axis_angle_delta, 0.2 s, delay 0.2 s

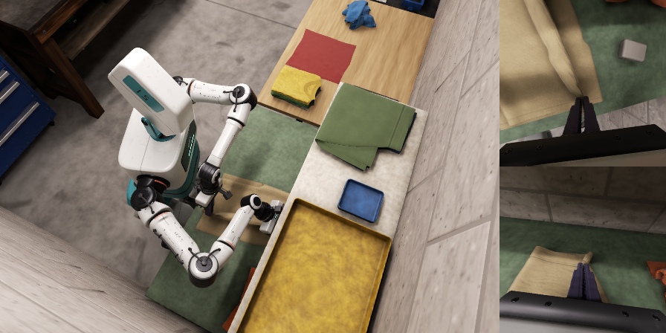R 591 -234 48, 75 -19 -64, -30 -95 -7, 3. L 225 -186 61, -8 -24 -97, -31 -91 26, 7. Base. Camera 447 -559 1298, -6 43 -90, 99 11 -1

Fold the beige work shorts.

right position: 0.1 -0.1 0.0; rotation: 0.52 -0.82 0.24 0.4; gripper: 4.3
left position: 0.0 -0.1 0.0; rotation: -0.03 -0.13 -0.99 0.4; gripper: 4.7
base: 0.0 0.0 0.0
